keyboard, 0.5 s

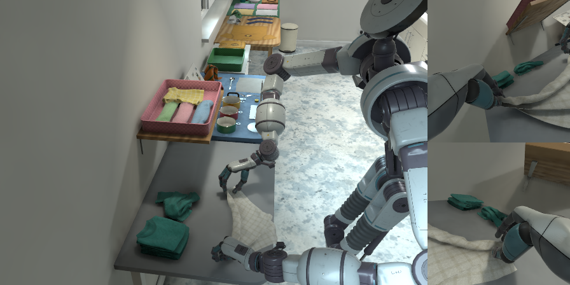R 63 1108 1273, -34 89 -31, -93 -36 0, 26, tips 21 35 153, 30 82 154, 6 82 154. L 19 1099 888, -41 84 36, 77 53 -36, 0, tips 17 -57 153, 32 -63 155, 3 -65 156. Base. Camera 1892, -1 56 83, 100 1 0

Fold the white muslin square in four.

R> d8 r31 w1 i1 q2 j3 z20 thumb 0 -8 0 index 0 8 0 middle 0 8 0
